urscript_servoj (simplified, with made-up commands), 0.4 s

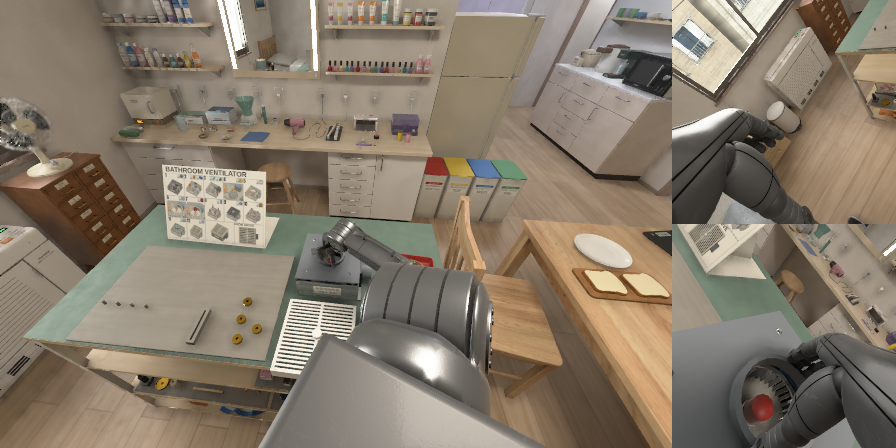R joints -20 39 24 96 21 -59 38, 370 -564 116, 1 0 -100, 69 -72 0, 81, tips 12 -12 103, 18 89 104, 3 89 105, -10 86 102, -23 84 88. L joints -57 73 75 129 79 -75 23, 384 414 421, 0 0 -100, -100 0 0, 81, tips 13 10 103, 18 -89 104, 3 -90 105, -11 -90 102, -24 -88 86. Torso joints 880. Base. Head -62 42. Camera 90 -75 757, 34 -66 -67, -89 -46 0
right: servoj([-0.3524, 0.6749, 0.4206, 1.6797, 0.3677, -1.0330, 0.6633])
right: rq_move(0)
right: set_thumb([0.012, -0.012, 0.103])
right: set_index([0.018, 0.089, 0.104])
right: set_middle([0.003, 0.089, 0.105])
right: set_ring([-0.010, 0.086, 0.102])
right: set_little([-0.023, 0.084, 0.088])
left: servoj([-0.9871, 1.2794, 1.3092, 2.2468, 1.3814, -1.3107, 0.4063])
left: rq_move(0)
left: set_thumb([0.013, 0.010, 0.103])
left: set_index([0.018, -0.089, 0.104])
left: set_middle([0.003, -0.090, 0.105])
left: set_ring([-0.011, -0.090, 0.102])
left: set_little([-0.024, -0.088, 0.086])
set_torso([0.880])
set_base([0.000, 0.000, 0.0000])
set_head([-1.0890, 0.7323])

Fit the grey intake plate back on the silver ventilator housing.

right: servoj([-0.3377, 0.6597, 0.4006, 1.6441, 0.3482, -1.0012, 0.6629])
right: rq_move(24)
right: set_thumb([0.013, 0.025, 0.106])
right: set_index([0.016, 0.070, 0.108])
right: set_middle([0.004, 0.077, 0.106])
right: set_ring([-0.009, 0.078, 0.104])
right: set_little([-0.024, 0.085, 0.087])
set_base([0.000, 0.000, 0.0004])
set_head([-1.0872, 0.7321])
